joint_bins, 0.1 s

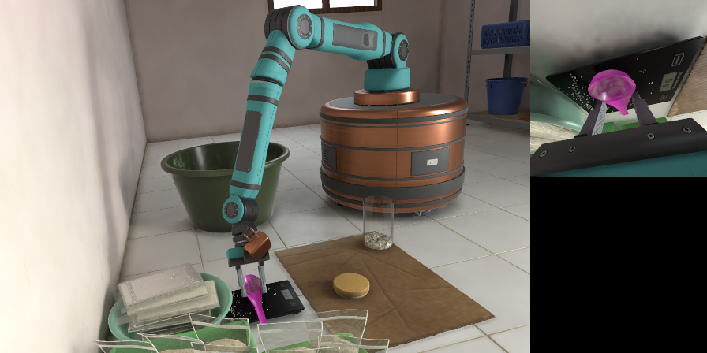R joints 13 77 80 79 26 -132, 965 -114 46, 36 35 -86, -70 72 0, 45. Camera 1736 435 648, -81 -51 -28, -51 86 -7

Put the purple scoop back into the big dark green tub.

130 121 137 130 127 130 82
